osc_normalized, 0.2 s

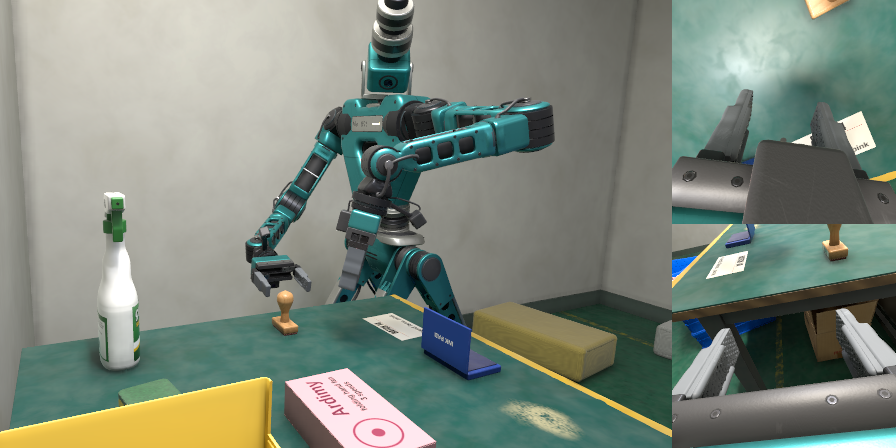R 385 140 15, 0 98 -21, 100 0 0, 92. L 399 450 119, 21 -7 -97, -59 -80 -7, 58. Camera 841 1186 362, -48 -86 -17, -88 48 4

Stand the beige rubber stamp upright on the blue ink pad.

[0.000, 0.000, 0.000, 0.000, 0.000, 0.000, -0.97, 0.082, -0.132, -0.006, -0.043, -0.038, 0.209, -0.23]
